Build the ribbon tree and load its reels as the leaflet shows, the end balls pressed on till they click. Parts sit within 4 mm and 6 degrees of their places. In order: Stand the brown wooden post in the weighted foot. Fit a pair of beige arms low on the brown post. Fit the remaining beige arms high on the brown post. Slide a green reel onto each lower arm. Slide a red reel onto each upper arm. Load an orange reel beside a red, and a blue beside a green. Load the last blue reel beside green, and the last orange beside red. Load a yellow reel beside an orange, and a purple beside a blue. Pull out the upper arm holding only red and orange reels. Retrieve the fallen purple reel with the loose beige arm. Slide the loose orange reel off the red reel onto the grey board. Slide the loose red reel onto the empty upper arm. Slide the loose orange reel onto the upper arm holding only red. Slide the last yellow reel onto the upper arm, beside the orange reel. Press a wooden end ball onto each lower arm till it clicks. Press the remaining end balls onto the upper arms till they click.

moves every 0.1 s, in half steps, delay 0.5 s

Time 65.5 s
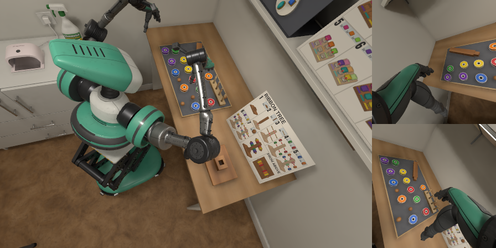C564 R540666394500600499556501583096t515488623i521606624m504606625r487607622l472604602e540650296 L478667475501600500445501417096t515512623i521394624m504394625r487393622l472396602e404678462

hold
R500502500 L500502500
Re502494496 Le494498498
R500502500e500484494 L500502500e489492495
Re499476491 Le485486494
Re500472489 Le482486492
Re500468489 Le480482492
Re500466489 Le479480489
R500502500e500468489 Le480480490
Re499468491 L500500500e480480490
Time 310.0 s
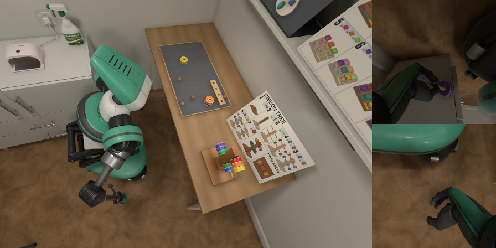C564 R419886259449575458556566550030t515524625i524569626m506569625r490540566l479539559e419751263 L397894462418511444514409462000t517459623i524446625m505445625r490457556l478458551e424784466

L539464501484490498500
L544458499481488499500
L548454498480486500500
L550454499480486500500e513482521
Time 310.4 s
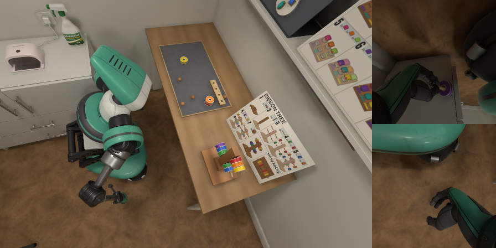C564 R419886259449575458556566550030t515524625i524569626m506569625r490540566l479539559e419751263 L398894462418510443514408462000t517459623i524446625m505445625r490457556l478458551e425784466

L548456498481486499500e514484519
L548456500481486499500
L549456497481486499500
L547456496480484496500
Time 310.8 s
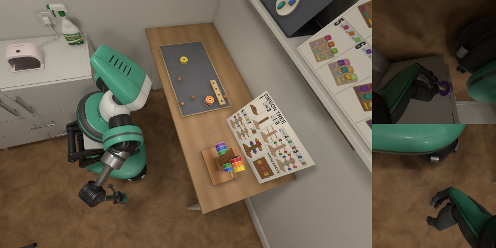C564 R419886259449575458556566550030t515524625i524569626m506569625r490540566l479539559e419751263 L407885461423504436516405475000t517459623i524446625m505445625r490457556l478458551e425780472

L546458493482484492500
L548460490482484490500
L549462486482484486500
L548464483482482482500
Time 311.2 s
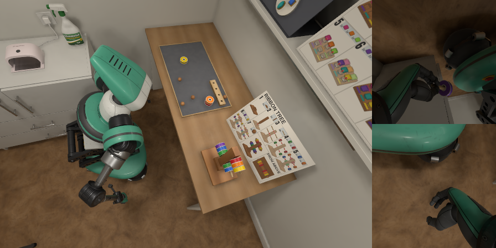C564 R419886259449575458556566550030t515524625i524569626m506569625r490540566l479539559e419751263 L417875461430496429516402490000t517459623i524446625m505445625r490457556l478458551e427776476

L543466481484480480500
L541468480487480479500
L542470478488482478500
L542472478488482478500
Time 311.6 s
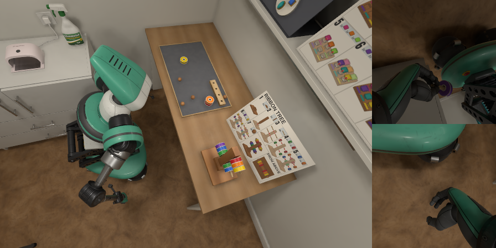C564 R419886259449575458556566550030t515524625i524569626m506569625r490540566l479539559e419751263 L428866459438490422510401505000t517459623i524446625m505445625r490457556l478458551e426772480

L541472480488482478500
L539472479488482478500
L539472479485482479500
L539474479485482479500e491492505
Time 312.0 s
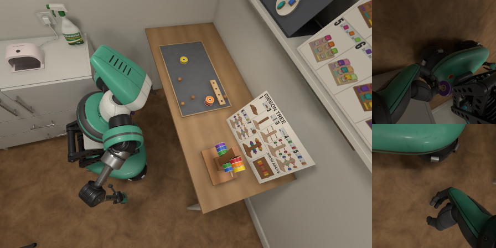C564 R419886259449575458556566550030t515524625i524569626m506569625r490540566l479539559e419751263 L438859455447490415492402516000t517459623i524446625m505445624r490457556l478458551e422768484

L540474478488482478500
L542472478488480478500
L539472479488482478500
L539472479488482478500
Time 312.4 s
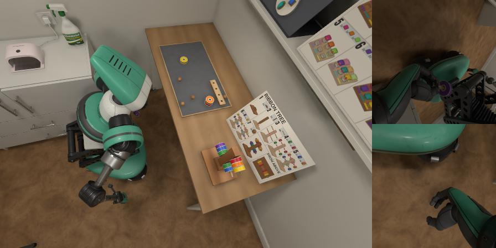C564 R419886259449575458556566550030t515524625i524569626m506569625r490540566l479539559e419751263 L448853450457491410473406522000t517459623i524446625m505445624r490457556l478458551e417765486

L542472478488482478500
L542474478488482478500
L540474478487482479500e482516486
L537476479487482479500e480520481
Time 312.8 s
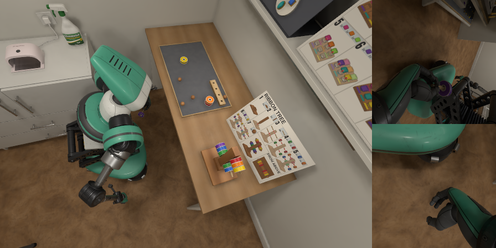C564 R419886259449575458556566550030t515524625i524569626m506569625r490540566l479539559e419751263 L457847445467489406454415526000t517459623i524446625m505445624r490457556l478458551e415763487

L529480482490486483500e483518484
L522484488492490488500e489512489
L510492496496494494500e494506493
hold
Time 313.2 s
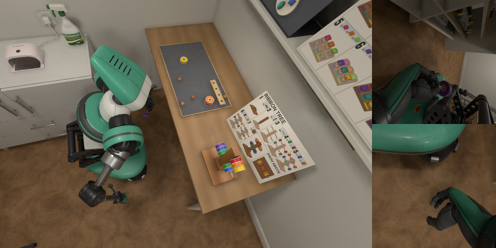C564 R419886259449575458556566550030t515524625i524569626m506569625r490540566l479539559e419751263 L467841440477485404437427526000t517459623i524446625m505445624r490457556l478458551e413764486

hold
hold
hold
hold
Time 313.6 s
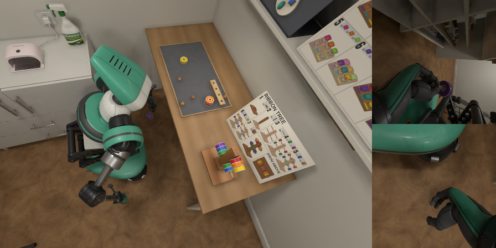C564 R419886259449575458556566550030t515524625i524569626m506569625r490540566l479539559e419751263 L473837437484481403427436525000t517459623i524446625m505445624r490457556l478458551e409768483

B499497500
B499488500
L501498498 B499476500
B498464500
B497454500
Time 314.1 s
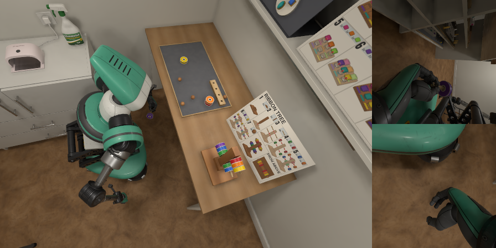C564 R419886259449575458556566550030t515524625i524569626m506569625r490540566l479539559e419751263 L473837437484481403427437524000t517459623i524446625m505445624r490457556l478458551e409768482

B496447501
B496442501
B496441501
B497443501
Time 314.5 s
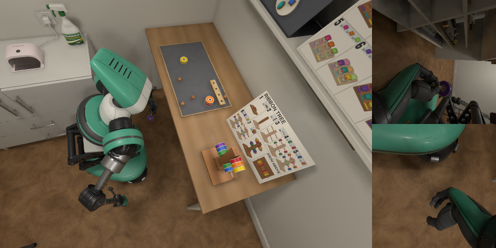C564 R421886252449575458556566550030t515524625i524569626m506569625r490540566l479539559e421751258 L475837430484481403427437524000t517459623i524446625m505445624r490457556l478458551e410768477

B497447501
B497455500
B497465500
B498477500
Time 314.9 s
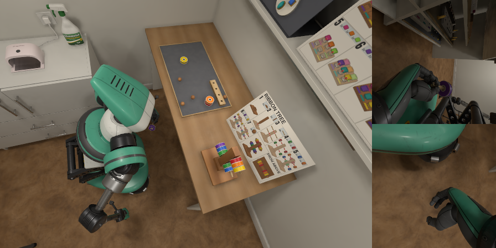C564 R427886229449575458556566550030t515524625i524569626m506569625r490540566l479539559e426751236 L480837407485481403427437524000t517459623i524446625m505445624r490457556l478458551e415768456

B500489500
hold
hold
hold
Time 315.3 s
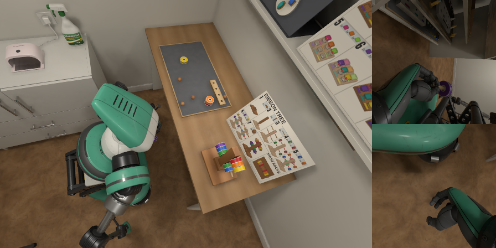C564 R432886208449575458556566550030t515524625i524569626m506569625r490540566l479539559e432751214 L485837386485481403427436524000t517459623i524446625m505445624r490457556l478458551e421768434

hold
hold
hold
L500492494500496496500
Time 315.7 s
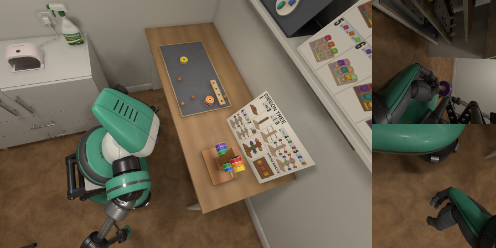C564 R434886204449575458556566550030t515524625i524569626m506569625r490540566l479539559e434751208 L487837383485481403427437524000t517459623i524446625m505445624r490457556l478458551e422768428

L500484485499490491500
L499476476498484484500e460498492
L501470472498482480500e449502483
L500468470496480479500e448502478
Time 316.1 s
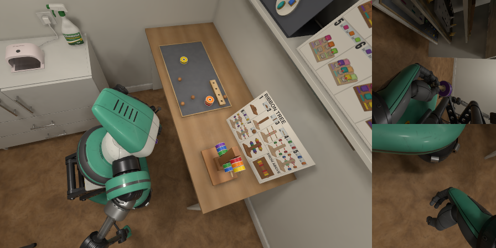C564 R433886204449575458556566550030t515524625i524569626m506569625r490540566l479539559e434751208 L487837383485481403427437524000t517459623i524446625m505445624r490457556l478458551e422768428

L502468470495480481500e454504476
L499476476496484483500e462506478
L500484485498490488500e473506482
L501492492e485504489
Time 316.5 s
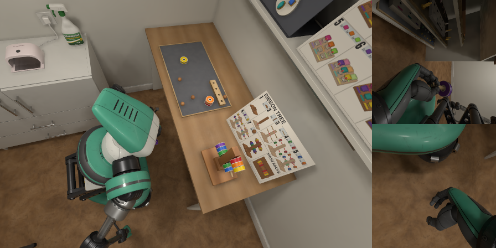C564 R433886204449575458556566550030t515524625i524569626m506569625r490540566l479539559e434751208 L487833379491481402419444518000t517459623i524446625m505445624r490457556l478458551e417767427

L501496498498498499500e495500496
Le499500497
L500500500500500500500
hold
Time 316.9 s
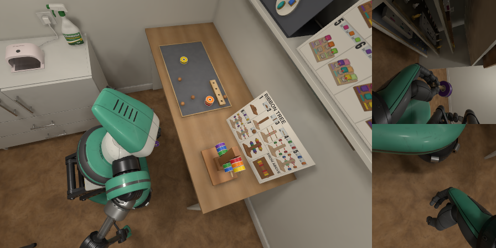C564 R433886204449575458556566550030t515524625i524569626m506569625r490540566l479539559e434751208 L487828373501480402411456508000t517459623i524446625m505445624r490457556l478458551e408768423

L500498500
R502494501 L500490500e491500490
R506482502501500498500e502482494 L502478501501500498500e485496474
R506470502e501470492 L503466499e484488465
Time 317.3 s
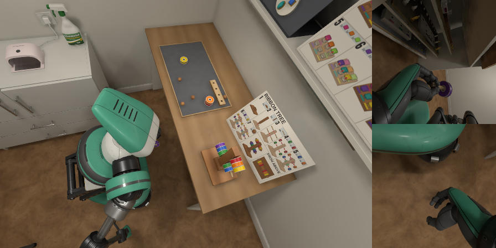C564 R433886204449575458556566550030t515524625i524569626m506569625r490540566l479539559e434751208 L487827373502479402410457507000t517459623i524446625m505445624r490457556l478458551e406768421

R504460500e498462490 L500456500501500498500e485478463
R502452501500500500500e496454490 L500448500e484472465
R502446501e494448489 L500444500e484468470
R500452500500500500500e493454491 L501450498e492468473
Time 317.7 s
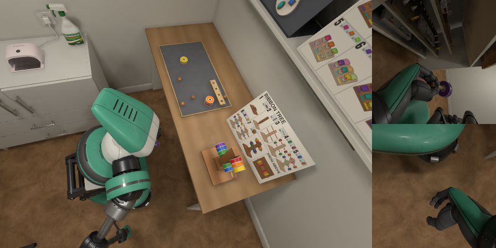C564 R434885204449575458556566550030t515524625i524569626m506569625r490540566l479539559e434750208 L488825373502480402410457507000t517459623i524446625m505445624r490457556l478458551e405768420

R498458499e496460494 L501458498e497468475
R500460500e496460494 L500460500e501468477
R500458500e496460494 L500458500e500466478
R498456499e496458494 L500458500e500466478
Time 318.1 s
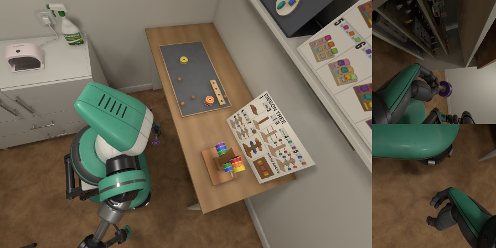C564 R435875205450576458557565551030t515524625i524569626m506569625r490540566l479539559e433742206 L488815373502480402410458507000t517459623i524446625m505445624r490457556l478458551e401763413

R498456499e496458494 L500460500e500466478
R498458499e496460494 L498460499e502466479
R498460499e498462495 L498460499e501464481
R500460500e498462495 L498462499e503464482
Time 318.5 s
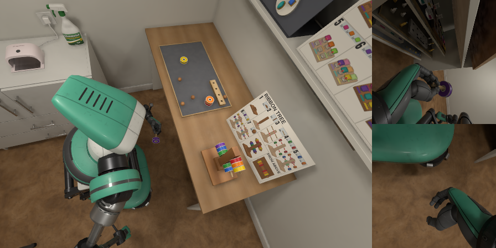C564 R435866205451576458557565551030t515524625i524569626m506569625r490540566l479539559e432732204 L488805373502480402410458507000t517459623i524446625m505445624r490457556l478458551e400756407

R497460501e498462495 L500462500e504466480
R496458498e498460495 L500460500e504466480
R496458498e498460495 L499462497e504466480
R496460498499500502500e500462496 L498464499e505466478
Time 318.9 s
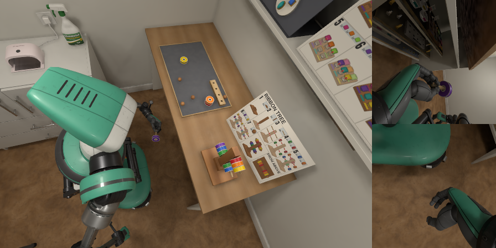C564 R435856204450576458557565551030t515524625i524569626m506569625r490540566l479539559e431723203 L488796373502480402410458507000t517459623i524446625m505445624r490457556l478458551e400748403

R496468498e503468499 L498472499499500502500e512468477
R496478500e504478502 L498482499e514476478
Re504490500 Le510492482
R498498499 L500500500
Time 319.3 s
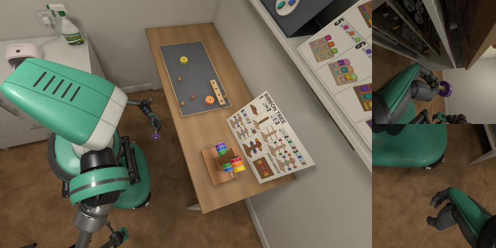C564 R434847204450576458557565551030t515524625i524569626m506569625r490540566l479539559e430714202 L488787373502480402410458507000t517459623i524446625m505445624r490457556l478458551e400741399

hold
hold
R502498501
R503496503499500502500t500498500i500502500m500502500 L500496500
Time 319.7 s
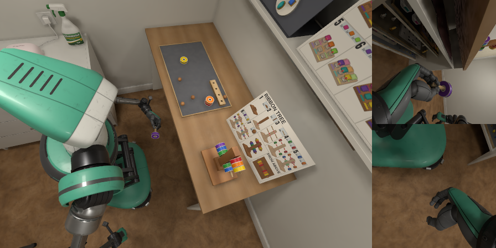C564 R434842204450576458556565550030t515524625i524569626m506569625r490540566l479539559e430707202 L487782372502479402410457507000t517459623i524446625m505445624r490457556l478458551e403734394

R511488511499502502500t500497500i500503500m500503500 L501488498
R521476522497504503500t500499500i500502500m500501500 L503476497503496499500
R532458537494506504500t500496500i500504500m500504500 L506462496503492497500
R545446549493508506500t500498500i500502500m500502500 L507452494504492495500
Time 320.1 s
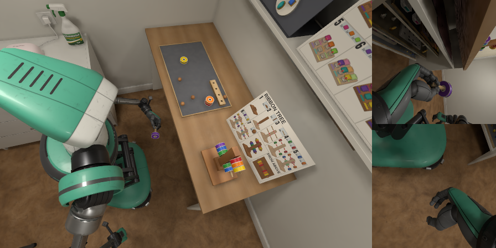C564 R433842204450576458556566550030t515524625i524569626m506569625r490540566l479539559e431707201 L487783373502479402410457507000t517459623i524446625m505445624r490457556l478458551e403734393

R550438556493510506500t500494500i500505500m500505500 L508446492504490495500
R555436560492512508500t500498500i500501500m500501500 L508444492504490495500
R554434562491512507500t500494500i500505500m500505500 L508444492502490494500
R554434562491510507500t500499500i500501500m500501500 L509444493502490494500
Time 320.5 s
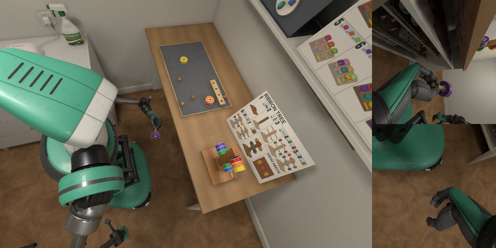C564 R436838208447574458556568548034t515522625i524571626m506571625r490540566l479539559e430706201 L488779372504481402410457505000t517459623i524446625m505445624r490457556l478458551e401734393

R554434562494510508500t500494500i500506500m500506500 L508444492504490495500
R554434562497512507500t500499500i500501500m500501500 L508444492505490493500
R553434559501512507500t500494500i500506500m500506500e516512502 L508444492503490493500
R552432558508514506500t500495500i500505500m500505500 L509444493502490494500
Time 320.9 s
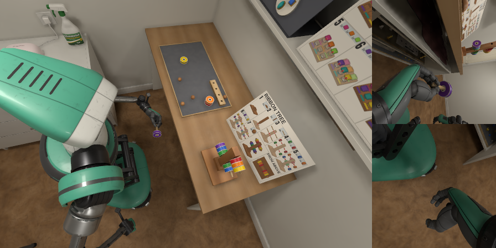C564 R447825220441569458557572540043t515518625i524575626m506575625r490540566l479539559e431702198 L490768371510484402408460497000t517459623i524446625m505445624r490457556l478458551e392732392

R551430560516514504500 L508446492504490495500
R549430559520514504500 L508446492504490495500
R548432557525516502500 L510446491504490495500
R548432557530516502500 L512444492504490495500
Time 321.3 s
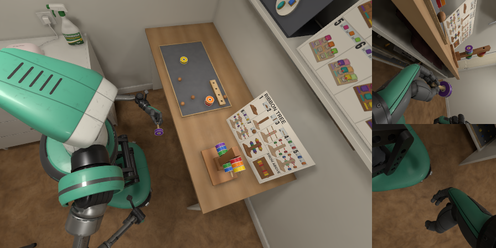C564 R459810233435565460556576532051t515514625i524580626m506580626r490540566l479539559e434703198 L492756369517487402407465489000t517459623i524446625m505445624r490457556l478458551e385729390

R546432556532516502500 L514446493504492495500
R546432556532516500500 L516448494502494494500
R547432554532516500500 L521450496502494494500e504494517
R545432553532516500500 L528452496504494495500
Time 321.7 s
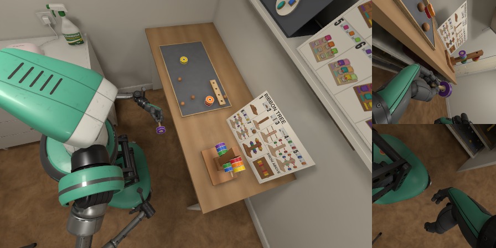C564 R469795247430567475558573535061t515509625i524585626m506585626r490540566l479539559e437704197 L494745367524490403407468481000t517459623i524446625m505445624r490457556l478458551e380727389

R544434555530518500500 L532456496503496497500
R544434555530518502500 L536460498503498497500
R544434555532516502500 L539462499
R545434553532516500500 L543466501502500496500
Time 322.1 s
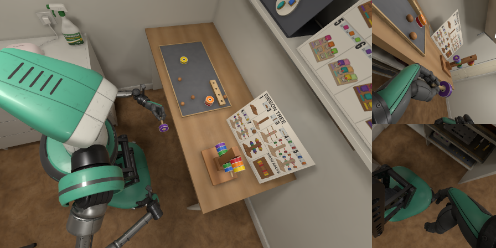C564 R479781260428570500562564544061t515509625i524585626m506585626r490540566l479539559e438704197 L498733366529492405407473474000t517459623i524446625m505445624r490457556l478458551e378725390

R542434554530516500500 L545470501503502497500
R542434554530516500500 L547472502
R544436555532516500500 L549474503503502499500
R546436556532518500500 L549474501
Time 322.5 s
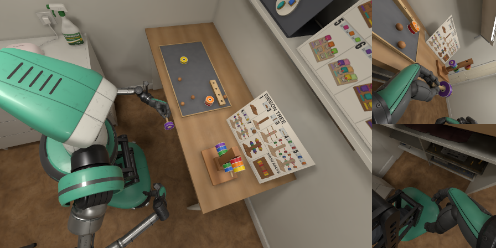C564 R489766273429567524568554550061t515509625i524585626m506585626r490540566l479539559e438708200 L505724365531494405407476472000t517459623i524446625m505445624r490457556l478458551e382725396

R548438557530518502500 L549476501503504499500
R549440559528518501500 L549476503503504497500
R553442561528518501500 L549476503
R553446561527518503500 L544476503501502498500
